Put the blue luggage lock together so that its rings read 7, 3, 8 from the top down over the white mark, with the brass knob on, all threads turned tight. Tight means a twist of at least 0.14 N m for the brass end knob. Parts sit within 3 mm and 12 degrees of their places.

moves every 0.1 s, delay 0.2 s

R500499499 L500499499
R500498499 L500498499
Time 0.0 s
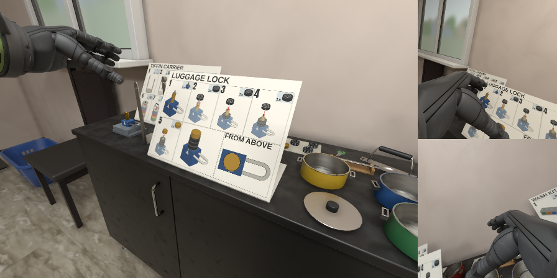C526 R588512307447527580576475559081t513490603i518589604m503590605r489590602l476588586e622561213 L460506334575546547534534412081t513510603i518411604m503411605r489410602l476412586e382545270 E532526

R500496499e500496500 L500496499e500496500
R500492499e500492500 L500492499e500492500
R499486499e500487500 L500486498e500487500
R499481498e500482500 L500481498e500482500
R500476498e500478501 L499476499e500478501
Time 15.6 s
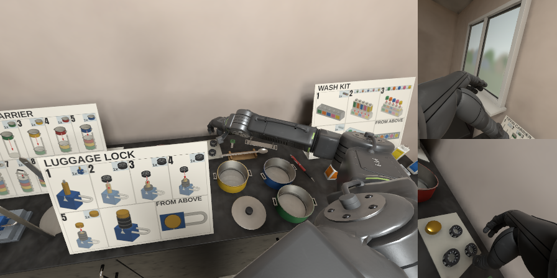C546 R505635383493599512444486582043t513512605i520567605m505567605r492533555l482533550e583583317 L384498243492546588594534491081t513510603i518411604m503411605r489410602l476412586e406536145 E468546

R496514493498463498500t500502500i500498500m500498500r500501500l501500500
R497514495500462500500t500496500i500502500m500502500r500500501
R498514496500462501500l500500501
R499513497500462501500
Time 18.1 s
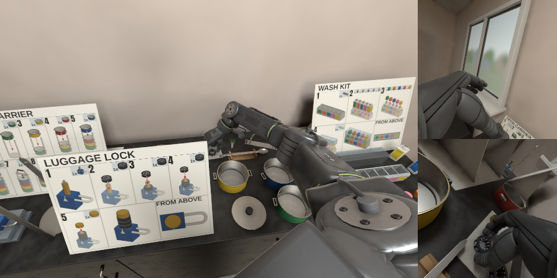C546 R503654379500600500405500468034t513517604i520562605m505563605r492534556l482533550e556589326 L384498243492546588594534491081t513510603i518411604m503411605r489410602l476412586e406537145 E468546

Rt500498500i501500500m500496500
Ri500501500m500498500
Rt500505499i500497499
Rt500510499i499495499m500497499r500500498l500500498
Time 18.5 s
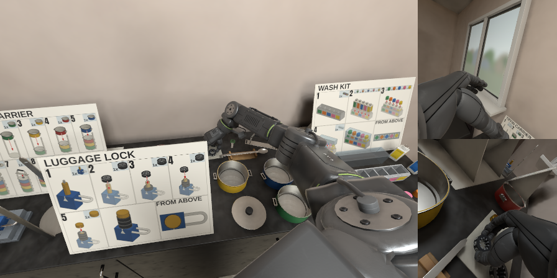C546 R503654379500600500405500468028t513518604i520558606m505558605r492534556l482533550e555589326 L384498243492546588594534491081t513510603i518411604m503411605r489410602l476412586e406537145 E468546

Rt500506499i500497499m500499499l501500498
Rt500506499i499496499m500498499r500500497l501500498
R500493499500501499500t501507499m500497499l501500498
R500483499500502500500r500500498
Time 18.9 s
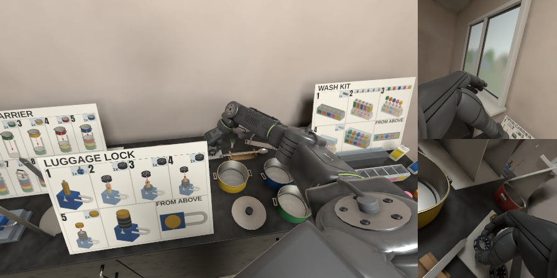C546 R503654379500600500405500468027t513519604i520558605m505558605r492534554l482533549e555589326 L384498243492546588594534491081t513510603i518411604m503411605r489410602l476412586e406537145 E468546

R501467499500507500500t501508499i500495500m500496499r500500498l500500498
R501451499500516500500i500495499r500500498l500500498e536481499
R501438499500526500500e545474497
R500431499500535500500t500509498i499494499r500500498l500501498e548469494
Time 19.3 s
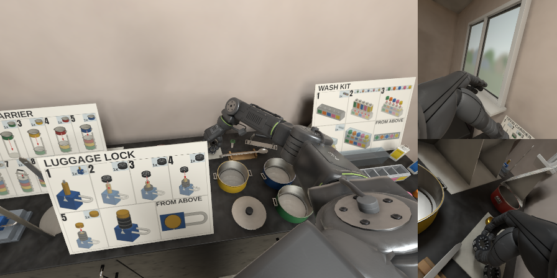C546 R503648379500600500404500473026t513519604i520558606m505557605r492533551l482533546e559588326 L384498243492546588594534491081t513510603i518411604m503411605r489410602l476412586e406537145 E468546

R499427499500540501500t501511498i499494499m500496499
R498426499500543501500t501512497i499493498r500501498
R497425499501544504500i499493498l500501499
R497426499503544509500
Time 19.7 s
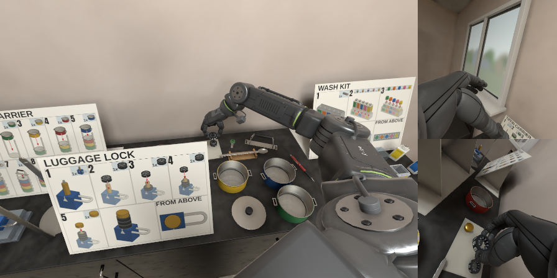C546 R503626380501600500401501511025t513520605i520558605m505557605r492533549l482534544e573579325 L384498243492546588594534491081t513510603i518411604m503411605r489410602l476412586e406537145 E468546

R498426499508544516500r499501499l500501499
R498427498515544522500
R496428498521540526500
R493431498525533527500
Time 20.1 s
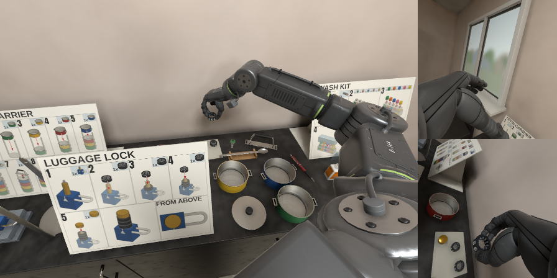C546 R502602380493599507418490557025t513520604i520558605m505557605r492535548l482535543e583569322 L384498243492546588594534491081t513510603i518411604m503411605r489410602l476412586e406537145 E468546

R489441501528523526500r500501499
R485456504530513524500
R482473507528506521500
R481488508524502517500
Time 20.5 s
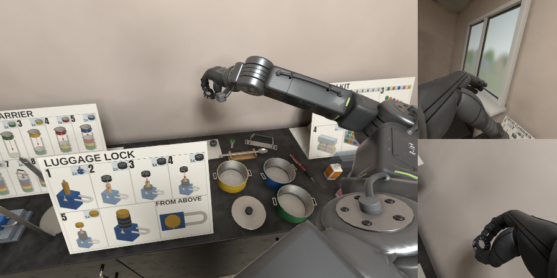C546 R499580382474588540450452572025t513520604i520558605m505557605r491535547l482535543e590565318 L384498243492546588594534491081t513510603i518411604m503411605r489410602l476412586e405537145 E468546

R484497507517500512500e490520502
hold
R496501502t502510498i499494499
R499500500502500501500t501508498m500497499
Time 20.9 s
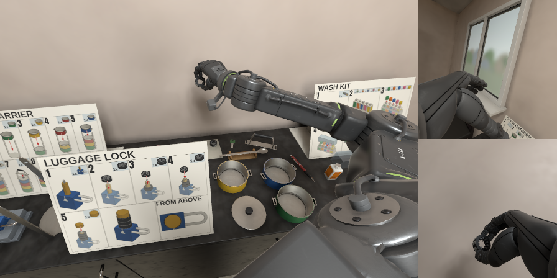C546 R492575385462569561463428558025t513520604i520558605m505557605r491536547l482535543e589571317 L384498243492546588594534491081t513510603i518411604m503411605r489410602l476412586e406537145 E468546

hold
Rm500498499
Ri499495499
hold
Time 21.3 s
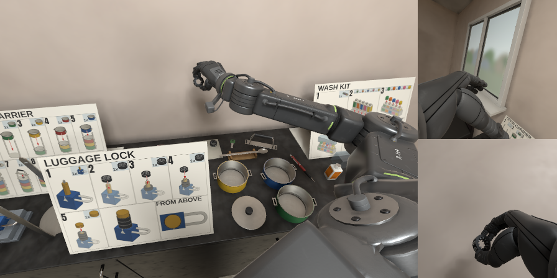C546 R492575385460567563464426556026t513519604i520558605m505557605r491536547l482535543e588572318 L384498243492546588594534491081t513510603i518411604m503411605r489410602l476412586e406537145 E468546

B500502499
B501507498
B501512497
B501517496
